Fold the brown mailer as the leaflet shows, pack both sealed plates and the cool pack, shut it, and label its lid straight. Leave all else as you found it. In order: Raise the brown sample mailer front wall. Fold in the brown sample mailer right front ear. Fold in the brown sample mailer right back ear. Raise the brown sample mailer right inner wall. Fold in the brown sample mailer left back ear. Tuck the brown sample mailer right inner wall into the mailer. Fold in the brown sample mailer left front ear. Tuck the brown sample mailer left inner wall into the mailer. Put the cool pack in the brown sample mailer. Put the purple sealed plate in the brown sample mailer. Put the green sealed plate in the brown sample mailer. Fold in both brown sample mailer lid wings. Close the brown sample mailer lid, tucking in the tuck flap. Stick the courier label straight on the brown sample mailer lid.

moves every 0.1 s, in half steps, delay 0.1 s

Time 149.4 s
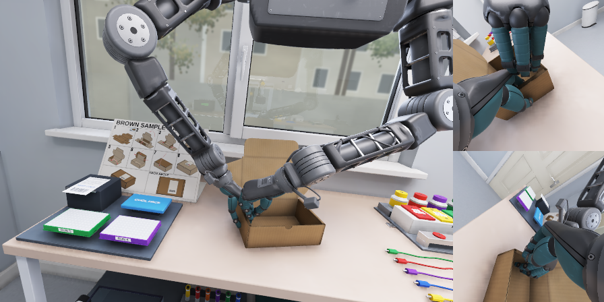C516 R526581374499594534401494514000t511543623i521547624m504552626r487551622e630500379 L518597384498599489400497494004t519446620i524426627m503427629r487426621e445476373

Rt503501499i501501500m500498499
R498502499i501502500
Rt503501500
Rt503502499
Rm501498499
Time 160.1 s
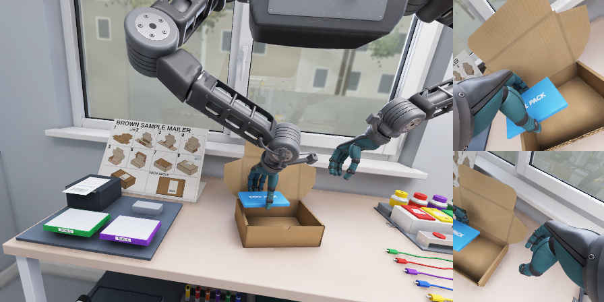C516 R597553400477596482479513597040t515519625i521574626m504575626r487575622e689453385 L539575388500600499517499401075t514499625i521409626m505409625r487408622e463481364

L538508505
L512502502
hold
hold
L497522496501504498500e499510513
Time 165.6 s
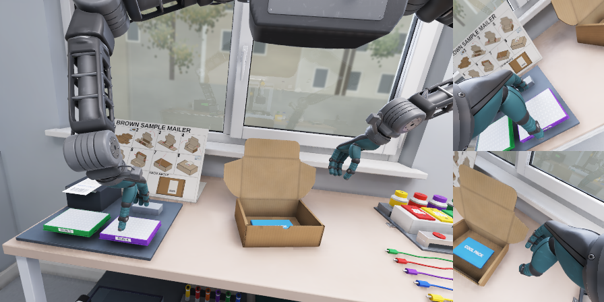C516 R597553400477596482479513597040t515519625i521574626m504575626r487575622e689453385 L446581366500600500490500400096t515510624i521396625m504395625r487395622e423459386

L491550500
L496546500
L498528499
L500510500
hold
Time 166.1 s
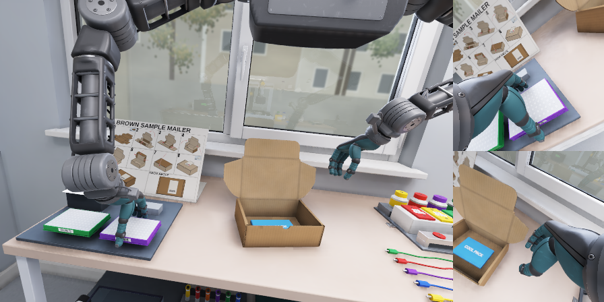C516 R597553400477596482479513597040t515519625i521574626m504575626r487575622e689453385 L445592366500600500490500400096t515512623i521394624m504394625r487393622e429466383

hold
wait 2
Lt500486501i500514501m500510500r500510500
Lt500484501i500516501m500513500r500512500
Lt500485501i500514501m500513501r500512500
Lt500499500i500501500m500506500r500509500
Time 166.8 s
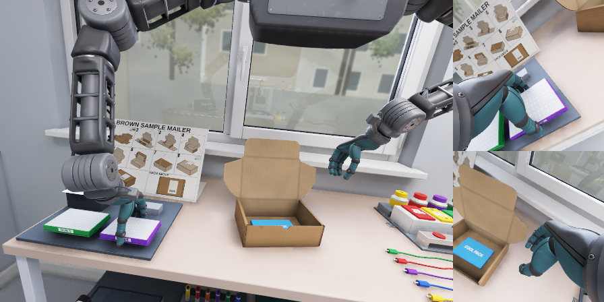C516 R597553400477596482479513597040t515519625i521574626m504575626r487575622e689453385 L445592366500600500490500400083t515502624i521406625m504402625r487401622e430466383

Lt500495501i500503501m500499500
Lt500487502i500506501m500499500r500501500
Lt500481501i500509501m500501500r500501500
hold
Li500510500m500504500
hold
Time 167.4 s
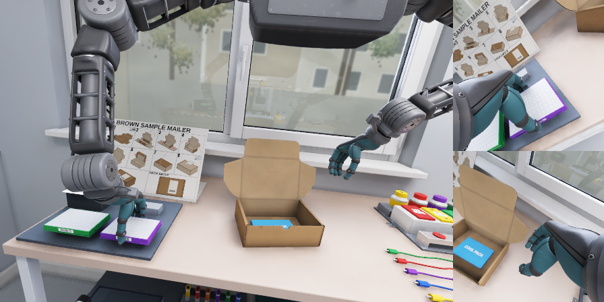C516 R597553400477596482479513597040t515519625i521574626m504575626r487575622e689453385 L445592366500600500490500400078t515499625i521406626m504405625r487406622e429466383

hold
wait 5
L500472500
L502442501
L507420504
L526416507500498500500
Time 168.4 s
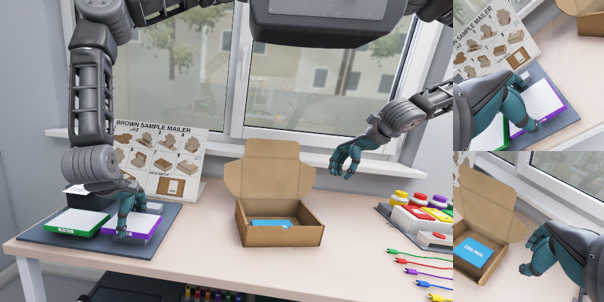C516 R597553400477596482479513597040t515519625i521574626m504575626r487575622e689453385 L445586366500600499490499400078t515499625i521407625m504406625r487406622e426462385

L564434517501496498500e477468521
L598460525501492498500e494494506
L620482530500490500500e509512489
L624494532500490500500e521526475
L627498534501490498500e531536469
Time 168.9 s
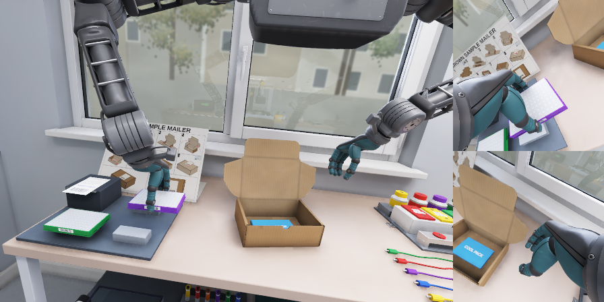C516 R597553400477596482479513597040t515519625i521574626m504575626r487575622e689453385 L464571371500600499496499400078t515499625i521407625m504406625r487406622e421455388

L627498534501490498500
L626498533501490498500
L624498532500490500500
L625498531500490500500
L627500532501490498500
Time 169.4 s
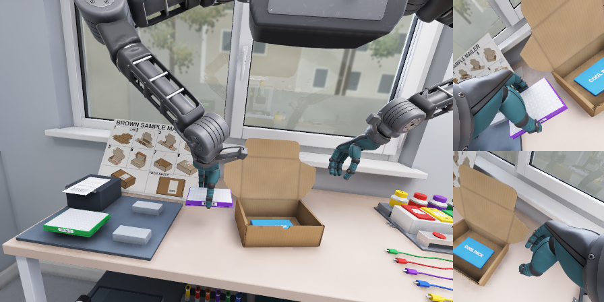C516 R597553400477596482479513597040t515519625i521574626m504575626r487575622e689453385 L498571380500600499505499400078t515499625i521407625m504406625r487406622e432466378

L624506528501492498500e581558465
L625512522500494500500e592560471
L623518518
L618520513
L599518512
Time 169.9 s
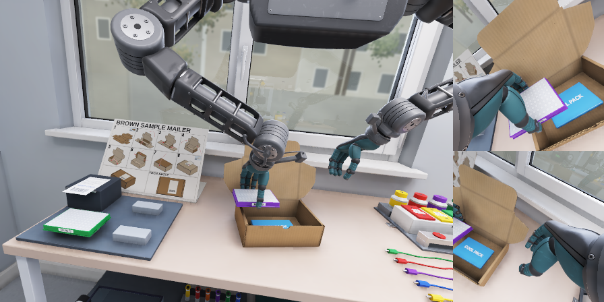C516 R597553400477596482479513597040t515519625i521574626m504575626r487575622e689453385 L532574387500600500512500401078t515499625i521407625m504406625r487406622e455481369

L576514508
L539508504i499511501r501503500
hold
hold
hold
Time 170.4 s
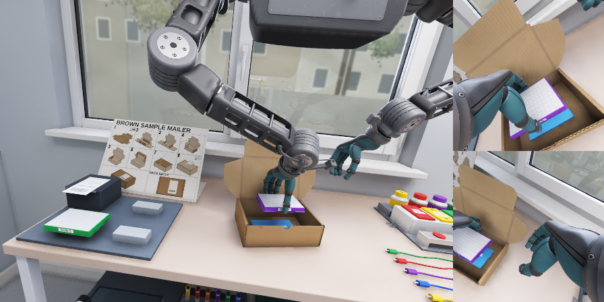C516 R597553400477596482479513597040t515519625i521574626m504575626r487575622e689453385 L548577389500600500511500401078t515499625i521407625m504406625r488406621e470487367

L502518501
L501540503
L499554502
L500556500498500499500e523520520
L500554500
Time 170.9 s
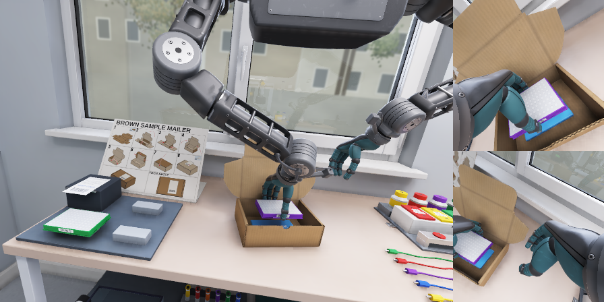C516 R597553400477596482479513597040t515519625i521574626m504575626r487575622e689453385 L548584389500600500511500401078t515499625i521407625m504406625r488406621e473489368

L500550500
L499538497
L500526500
hold
L500504500
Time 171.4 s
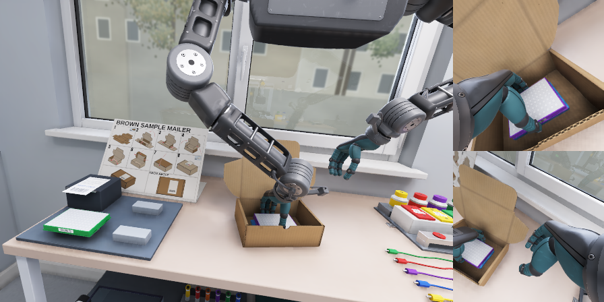C516 R597553400477596482479513597040t515519625i521574626m504575626r487575622e689453385 L548596390500600500511500401078t515499625i521407625m504406625r488406621e478492372

hold
hold
Lt500489501i500508501m500502500r500502500
Lt500496500i500503500m500501500r500501500
Lt500501500i500499500m500499500r500499500
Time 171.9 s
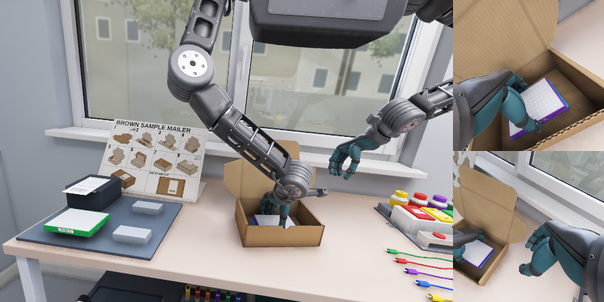C516 R597553400477596482479513597040t515519625i521574626m504575626r487575622e689453385 L548596390500600500511500401078t515499625i521407625m504406625r488406621e479493372

Lt500503500i500497500m500497500r500497500
Lt500504500i500495500m500494500r500495500
Lt500508499i500491500m500492500r500492500
Li500494500m500494500r500493500
hold
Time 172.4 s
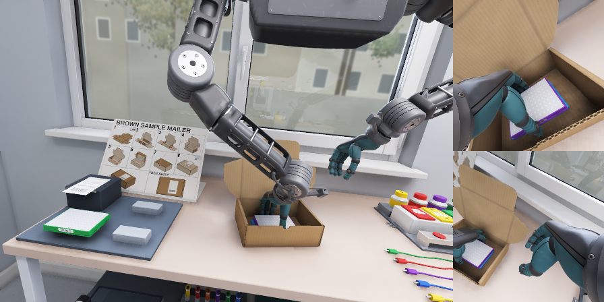C516 R597553400477596482479513597040t515519625i521574626m504575626r487575622e689453385 L548596390500600500511500401093t515506624i521398625m504399625r488399622e479493372

hold
hold
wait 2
L500494500
L500470500
L500444500
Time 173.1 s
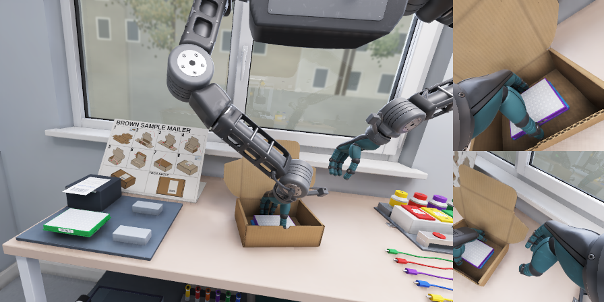C516 R597553400477596482479513597040t515519625i521574626m504575626r487575622e689453385 L548595390500600500511500401096t515509624i521397625m504397625r488397621e478492372

L497426501e461480483
L493418501e456478485
L465424497502502501500
L434438491
L400464486502504501500
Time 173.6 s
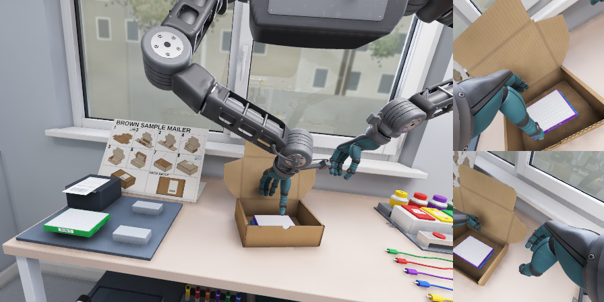C516 R597553400477596482479513597040t515519625i521574626m504575626r487575622e689453385 L543575389500600499511499401096t515509624i521397625m504397625r488397621e467486368

L381488484500506500500
L370498483500508500500e400452536
L370500483502506501500e408450542
L371500481502506501500
L372498479500506500500
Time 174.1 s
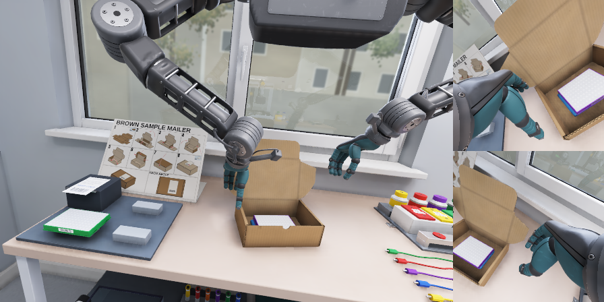C516 R597553400477596482479513597040t515519625i521574626m504575626r487575622e689453385 L511572384500600500505500400096t515509624i521397625m504397625r488397621e441473374

L371498481500506500500
L372500484500506500500
L371500481500506500500
L371500481500506500500
L371500481
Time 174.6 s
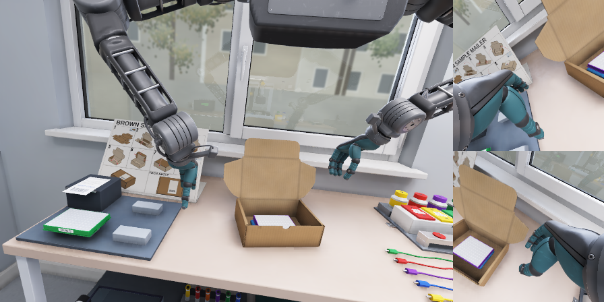C516 R597553400477596482479513597040t515519625i521574626m504575626r487575622e689453385 L476572379501600500500500400096t515509624i521397625m504397625r488397621e424459385

L371500481499504502500
L371500481499506502500
L370498478502506501500e485482526
L371498481502506501500
L371502481499506502500
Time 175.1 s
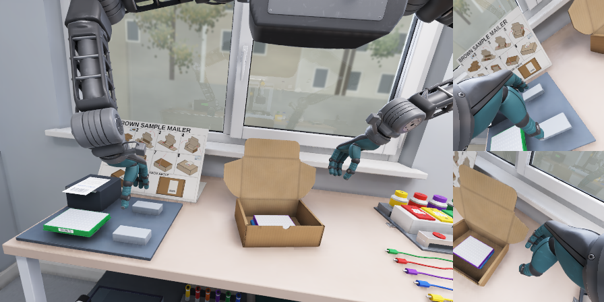C516 R597553400477596482479513597040t515519625i521574626m504575626r487575622e689453385 L441571373500600500495500400096t515509624i521397625m504397625r488397621e417450393

L374510480499506502500
L387522481
L429542488499502502500
L469554494
L494538499
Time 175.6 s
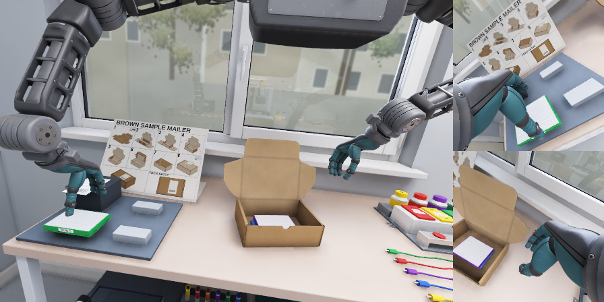C516 R597553400477596482479513597040t515519625i521574626m504575626r487575622e689453385 L414577369500600500490500400096t515509624i521397625m504397625r488397621e419454391

L500514500
hold
hold
L499522502t500503499i500497499m500497500r500496500
L496546503
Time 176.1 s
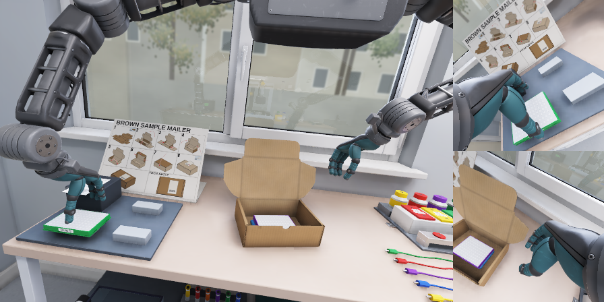C516 R597553400477596482479513597040t515519625i521574626m504575626r487575622e689453385 L414581369500600499490499400096t515509624i521397625m504397625r488397621e422458389

L499554502m500497500
L498546499
L497528498
hold
L500500500
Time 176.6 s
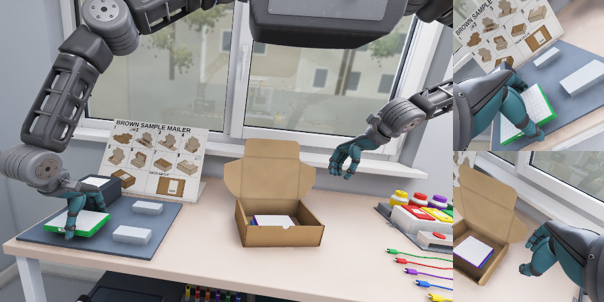C516 R597553400477596482479513597040t515519625i521574626m504575626r487575622e689453385 L413592370500600500490500400096t515512623i521395624m504394625r487393621e430468385

hold
hold
hold
Lt500483502i500510501m500511500r500511500
Lt500482502i500512501m500512500r500513500
Li500513500m500511500r500512500
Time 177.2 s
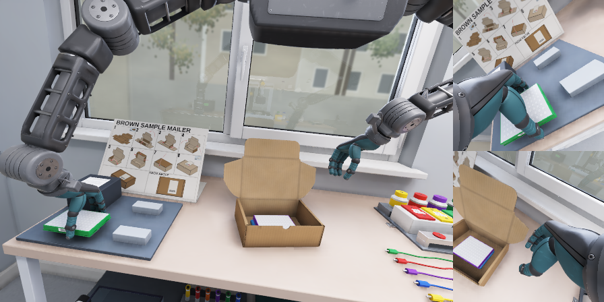C516 R597553400477596482479513597040t515519625i521574626m504575626r487575622e689453385 L413592370500600499490499401090t515504624i521401626m504399626r488399622e430468385

Lt500499500i500503500m500506500r500506500
Lt500495501i500502501m501500500
Lt500487501i500504502m500501500r500501500
Lt500481500i500507501
Lt500483500i500508501m500503500r500502500
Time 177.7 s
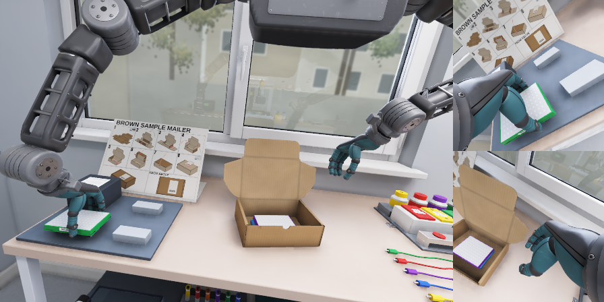C516 R597553400477596482479513597040t515519625i521574626m504575626r487575622e689453385 L413592370500600499490499401080t516499625i521404626m504404625r487406621e430468385

Lt500484500i500510501m500504500
Lm500505500
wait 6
L500474500
L502444501
L505422503
L522418505e451430543
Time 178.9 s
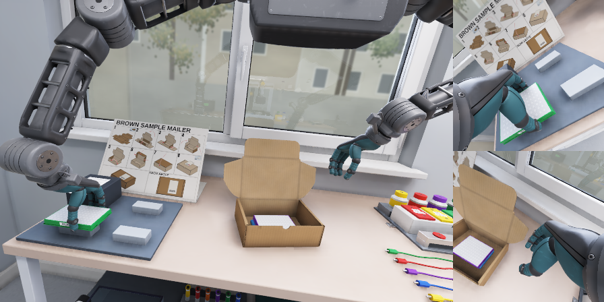C516 R597553400477596482479513597040t515519625i521574626m504575626r487575622e689453385 L413586370500600499490499400078t516497625i521404626m504404625r487405621e425462387

L560434511501498498500
L594458516501496498500
L619480516501494498500
L624494519501492498500
L624498519501492498500
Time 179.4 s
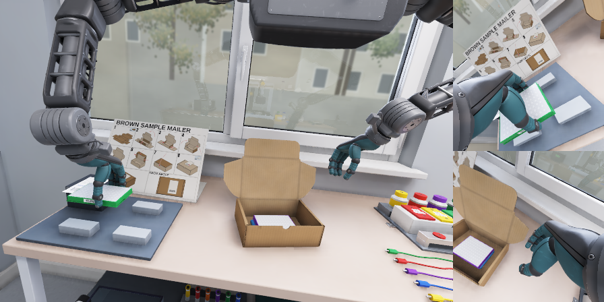C516 R597553400477596482479513597040t515519625i521574626m504575626r487575622e689453385 L431572372499600500493499400078t516497625i521404626m504404625r487405621e417449395

L624498519501494498500
L624498519501494498500
L624498519501494498500
L624498519500494500500
L624498519500494500500
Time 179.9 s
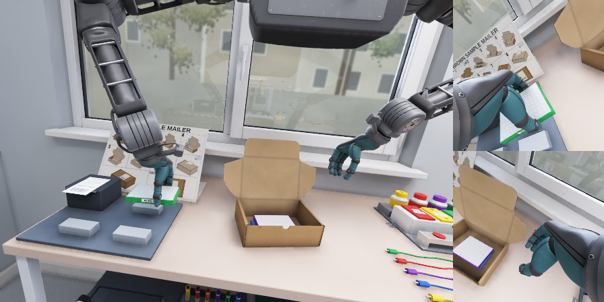C516 R597553400477596482479513597040t515519625i521574626m504575626r487575622e689453385 L465571378500600500500500400078t516497625i521404626m504404625r487405621e420454389

L624498519501492498500e538546464
L624498519501492498500
L624498519500494500500
L623498518498494499500t498485500
L622500520498494499500
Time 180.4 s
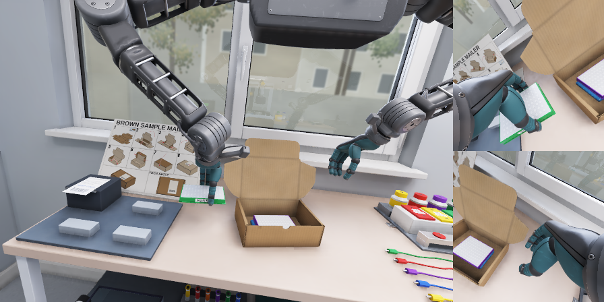C516 R597553400477596482479513597040t515519625i521574626m504575626r487575622e689453385 L499571383500600500506500400078t516497625i521404626m504404625r487405621e432466378

L623502518500494500500
L624508516500494500500e591556468
L622512515e595554477
L618518515e598548484
L613520510t501485500e600542489
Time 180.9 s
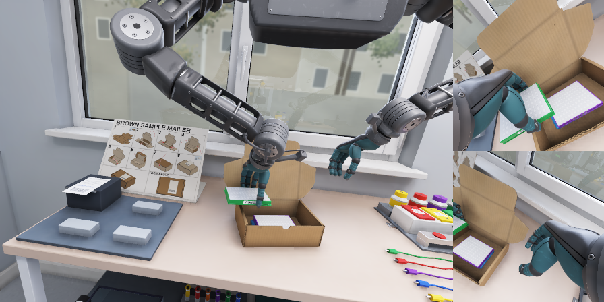C516 R597553400477596482479513597040t515519625i521574626m504575626r487575622e689453385 L532573388500600500511500401078t514497625i521405626m504404625r487405621e455481369

L595518510
L571514508
L537508503
hold
hold
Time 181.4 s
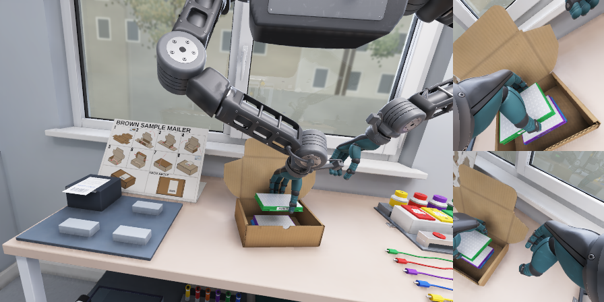C516 R597553400477596482479513597040t515519625i521574626m504575626r487575622e689453385 L554577390500600500511500401078t515498625i521405626m504404625r487405621e475488367

hold
L500522500
L500546500
L500560500
L501558498
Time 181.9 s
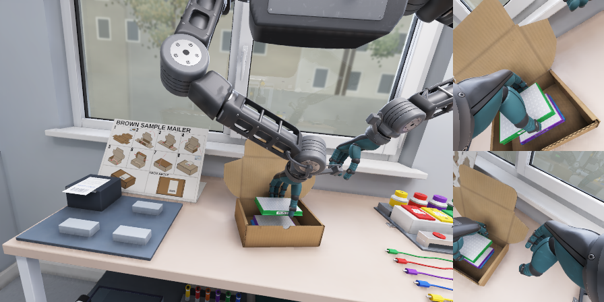C516 R597553400477596482479513597040t515519625i521574626m504575626r487575622e689453385 L554582390500600500511500401078t515498625i521405626m504404625r487405621e477489368

L501548498498498499500
L500532500
L498516499
hold
hold
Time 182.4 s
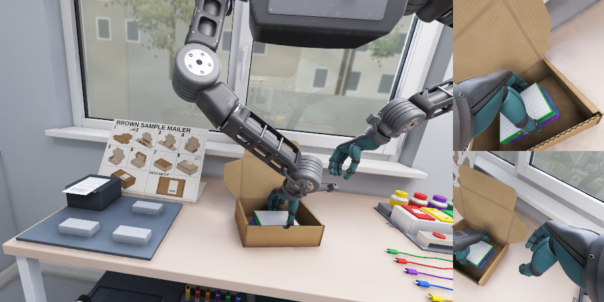C516 R597553400477596482479513597040t515519625i521574626m504575626r487575622e689453385 L554593390500600499512499401078t515498625i521405626m504404625r487405621e482492371

hold
L500500500t500492500i500505500m500502500r500502500
Lt499500500i500501500m500501500r500500501
Lt500502500i500498500m500498500r500498500
Lt500504500i500495500m500495500r500495500
Lt501509500i500492499m500491500r500492500
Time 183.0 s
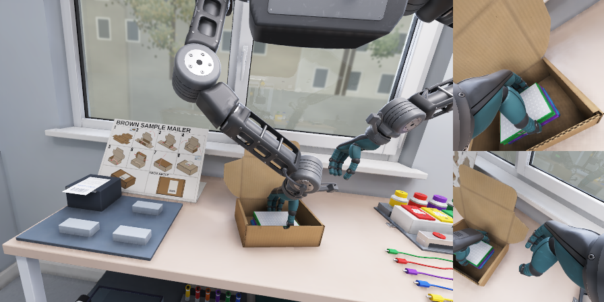C516 R597553400477596482479513597040t515519625i521574626m504575626r487575622e689453385 L554593390500600499512499401082t515500624i521403626m504403625r487404622e482492371

Lt500509499m500494500
Li500498500m500498500
Lt500502500
hold
hold
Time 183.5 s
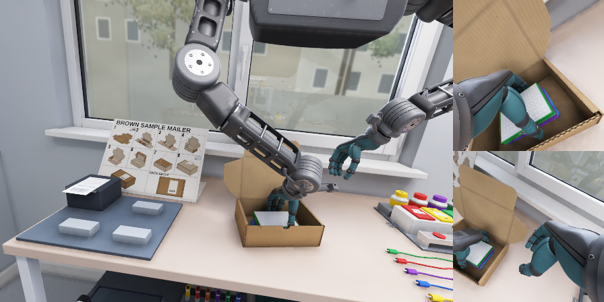C516 R597553400477596482479513597040t515519625i521574626m504575626r487575622e689453385 L554593390500600499512499401096t515509624i521397625m504397625r487397622e482492371

L500488500
L500464500e480494496
L499446502
L499436502502500501500
L500434500
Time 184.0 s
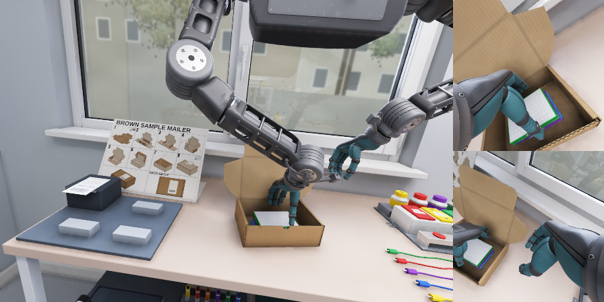C516 R597553400477596482479513597040t515519625i521574626m504575626r487575622e689453385 L554584390500600499512499401096t515509624i521397625m504397625r487397622e479491370

L500438500
L499456502
L500480500
hold
hold
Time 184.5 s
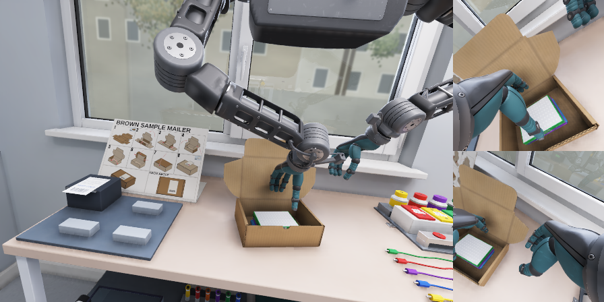C516 R597553400477596482479513597040t515519625i521574626m504575626r487575622e689453385 L554573390500600500512500401096t515509624i521397625m504397625r487397622e474487366

L500500500
R492494507495502502500 L486492501499500497500t500487500i500511500m500512500r500511500
R478482520486504508500 L464480503496502491500
R462472531479506513500 L439468503494502485500t500488500i500510500m500512500r500511500e410476514
R454466538476506514500 L421458502495502481500t500489500i500510500m500512500r500511500e388462525
R451464546475506516500 L412452501494502478500t500486500i500511500m500512500r500511500e379448533
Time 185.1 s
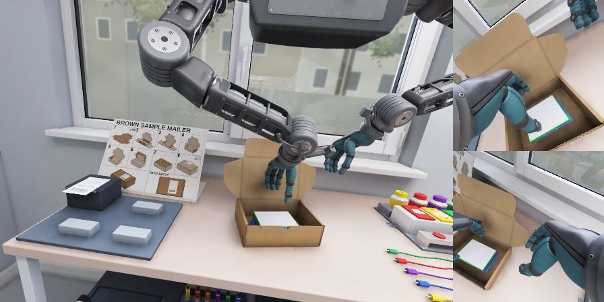C516 R592550404472592474481521596040t515519625i521574626m504575626r487575622e689454387 L547569390506600497511496401073t515497624i521409626m504409625r487407622e463484367

R453464559476506514500 L411452503492502477500t500486500i500510500m500512500r500511500e380438543
R463472571483506511500 L415452510490500476500i500510500m500505500r500511500e386434556
R476484580491504504500 L417448518486500476500t500498500i500505500m500505500r500505500
R485506565496506500500 L425446527482500474500t500503500i500501500m500501500r500504500
R486532529498510499500 L435446539481500473500t500497499i500502499m500503499
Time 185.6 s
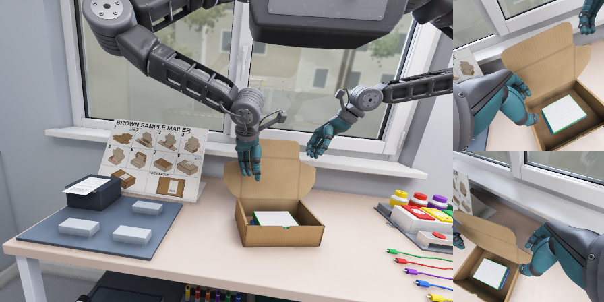C516 R581541420461583461483535592040t515519625i521574626m504575626r487575622e687460395 L525556391527595487508485402043t515481624i521424626m504423626r487423622e432467380

R492536502499510497500 L443450548477500476500t500498500m500502500
R496520495501506498500 L452452562478500478500t500495499i500505499
L465460575485500482500t500491499i500507500m500503500
L477476583491498491500t500501500i500500501m501500500
L491502570497494498500m500499500
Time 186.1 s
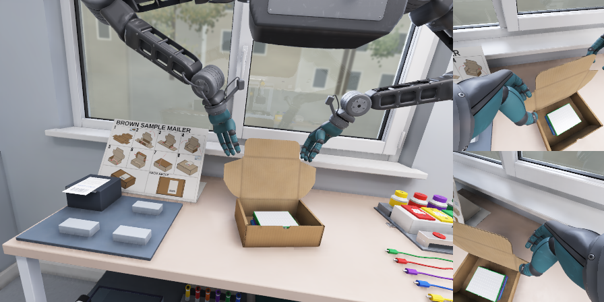C516 R579547423460584463489536593040t515519625i521574626m504575626r487575622e684466395 L510542406546584471504465406036t515478624i521428625m504426625r487425622e413445407

L503530536499490502500m500499500
L508538507499490502500
L505522498501494503500
hold
hold
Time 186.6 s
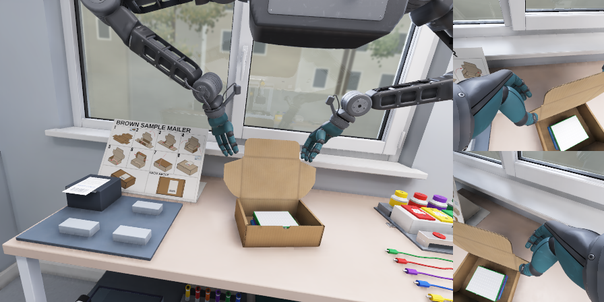C516 R579547423460584463489536593040t515519625i521574626m504575626r487575622e684466395 L510547415548583472510464407040t515481624i521426626m504426625r487425622e414448408

L500500500500500500500
L500500500
hold
R502500501
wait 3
R496520495499510497500t500512500i500487500m500487500r500488500 L503520495499490502500t500488500i500514499m500512500r500513500
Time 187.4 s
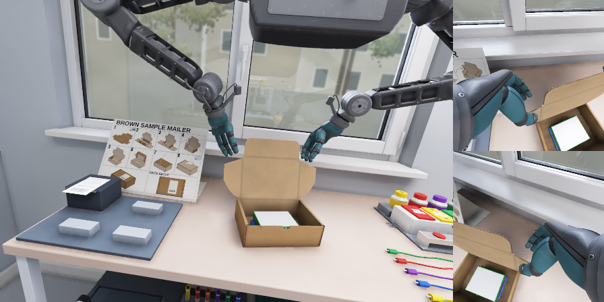C516 R580547423460584463489536593040t515519625i521574626m504575626r487575622e684466395 L510547415548584473510464407040t515481624i521426626m504426625r487425622e414448408

R491540488500520496500 L505542491498480503500
R494548483498526495500t500512500i500486500m500487500r500487500 L505550487497474505500t500489500i500514499m500512500r500513499
R500546488499530493500t500505499m500493499 L501546489499470506500t500491500i500505500r500507499
R503536495499534493500t500504500i500495500m500495500r500495500 L498534495498466508500t500498500i500503500m500505500r500505500
R501520494499538493500t500504500e476522473 L498520495496462507500t500498500m500504500r500503500
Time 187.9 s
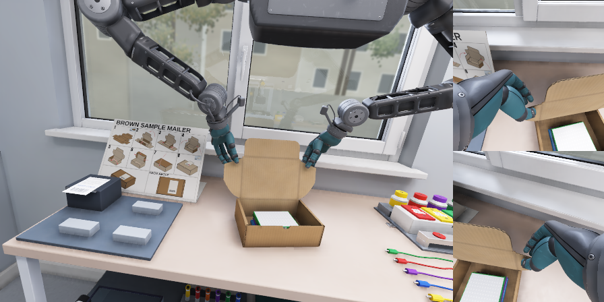C516 R579556421457585470507537593013t515532625i521560626m504561626r487561622e679472389 L511556413549585480528463411014t515468624i521441625m504439625r487439621e419457399

R502506492500540491500m500498500e476520473 L499508493496460507500i500501500m500501500r500505500
R502498485499540490500t500502499i500496499m500498499r500498499 L501500487497460510500t500494498i500502499m500500499r500501499
R498496478498540492500t500506498i500494498m500497499 L502496480497460510500t501488496i500505498m500501498r500502499
R497496477499540493500 L506496481496460507500t502484494i500507497m500503498r501503499
R494494478499540493500t501505498 L509498480496458507500t502485495r501503499
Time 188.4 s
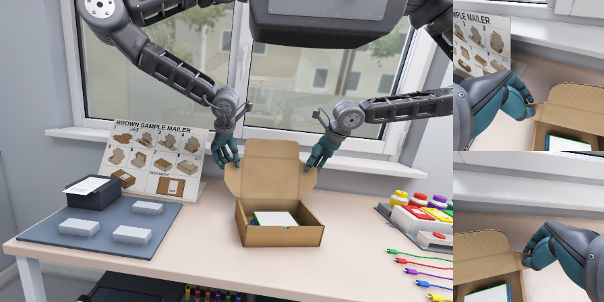C516 R579558419455588485542536583006t515534624i521554625m504556625r487560622e673478381 L511558411547588495560464428009t515467624i521444624m504442624r487440622e425463388

R489494478499540493500t501503499r501498499 L511496481498458508500
R490494481499540493500i500501501 L513496484498460508500
R487496486499540493500t502501500 L511498488497460505500t502491497m500502499
R487496490499540493500r500498499e451522473 L511498492497460505500i499503499m500503499
R487496490498538495500 L510498494499462506500
